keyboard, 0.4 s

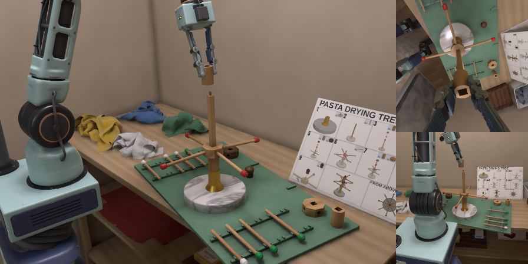R 11 272 1139, 17 94 -31, 88 0 48, 26. Base. Camera 700, -2 38 93, 100 5 0

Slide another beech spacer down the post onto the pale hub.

> d4 f29 s10 k1 x25
